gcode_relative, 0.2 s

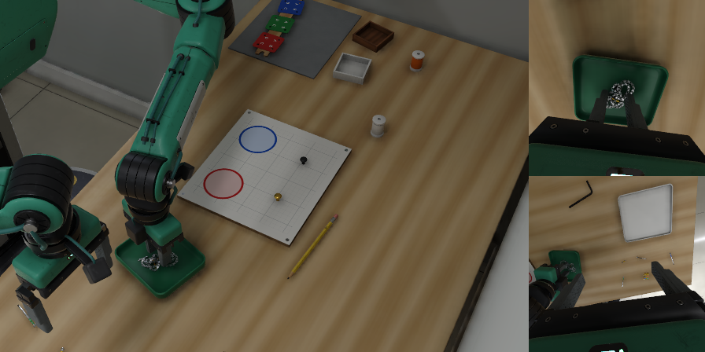R 665 -340 245, 0 0 -100, 0 -100 0, 110. L 599 -118 20, -1 0 -100, 97 -25 -1, 28. Camera 1172 -637 1090, -36 55 -75, 84 55 0

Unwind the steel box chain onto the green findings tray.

T2 G91 G1 X-0.1 Y0.5 Z2.0
